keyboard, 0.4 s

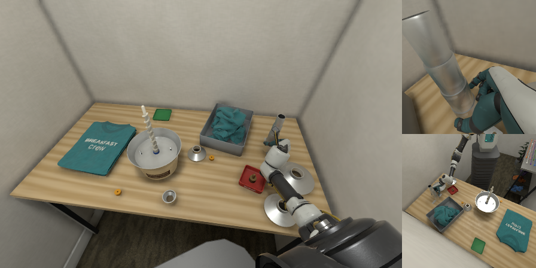R 365 667 590, -17 64 75, 98 1 22, 43, tips 15 7 124, 15 87 126, 6 44 74, -10 40 66, -21 39 59. Base. Head -23 46. Camera 751, 0 72 70, 100 0 0

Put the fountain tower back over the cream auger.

> a2 f7 w8 thumb 0 -2 0 index 0 3 0
